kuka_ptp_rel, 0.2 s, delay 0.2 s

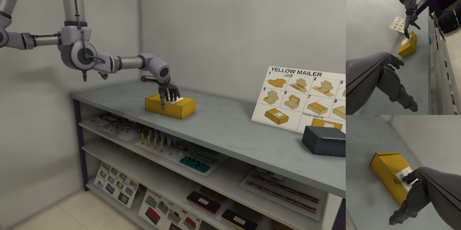R joints -9 4 97 24 -51 -39, 433 -244 79, 12 -4 -99, 86 51 8, 96, tips 15 -10 123, 26 104 125, 5 107 125, -16 104 121, -39 99 105. L joints -35 -1 129 33 -59 -62, 280 180 154, 24 -2 -97, -63 75 -17, 96, tips 15 12 123, 26 -105 124, 5 -106 125, -16 -106 122, -40 -102 103. Torso joints 647. Base. Camera -316 -1008 406, 68 65 -34, 70 -71 3

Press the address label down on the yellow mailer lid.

R: PTP_REL {A1 3.35, A2 -1.27, A3 -2.86, A4 -2.18, A5 -0.96, A6 0.38}
R: GRIP(95.5)
L: PTP_REL {A1 -0.05, A2 0.01, A3 0.01, A4 0.01, A5 0.02, A6 -0.01}
